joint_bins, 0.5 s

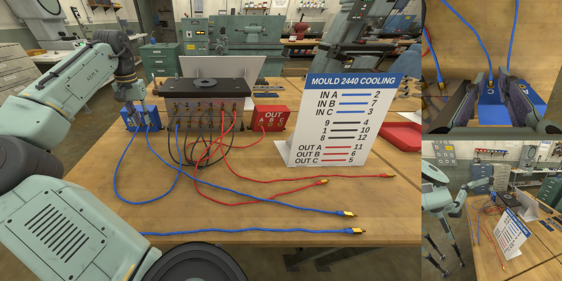R joints -55 111 75 77 -107 -108 -14, 761 125 102, 1 1 -100, 24 97 1, 26. Torso joints 538. Base. Head -14 41. Camera 237 -21 405, 73 -19 -66, -25 -97 0

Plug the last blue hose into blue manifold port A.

83 137 114 161 109 122 73 56 129 128 128 128 128 128
